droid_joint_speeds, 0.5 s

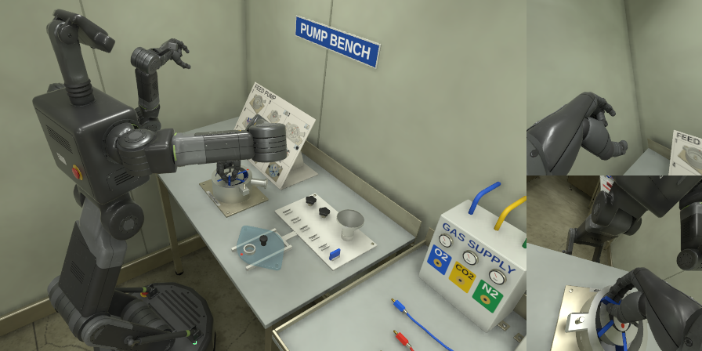R joints 95 45 -115 98 -48 73 79, 346 -177 100, -5 1 -100, -75 66 5, 3, tips 14 38 125, 23 56 125, 6 55 126, -10 43 56, -22 42 51. L joints 54 2 -29 132 -34 -115 49, 468 159 429, 77 0 -64, -49 -64 -59, 34, tips 15 -13 124, 15 -81 126, 6 -43 74, -10 -41 66, -21 -39 60. Torso joints 388. Base. Camera -375 -1004 910, 60 55 -59, 68 -74 0

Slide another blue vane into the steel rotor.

[-0.01, 0.00, 0.00, 0.00, 0.00, 0.00, 0.00, 1.00, 0.000, -0.017, 0.007, 0.003, 0.008, 0.002, 0.001, 0.008, 0.004, 0.000, 0.000, 0.000, 0.000, 0.000, 0.000, 0.00, 0.00, 0.00, 0.00, 0.00, 0.00, 0.00, 0.65, 0.000, 0.000, 0.000, 0.000, 0.000, 0.000, 0.000, 0.000, 0.000, 0.000, 0.000, 0.000, 0.000, 0.000, 0.000, 0.000, 0.000, 0.000, 0.000]
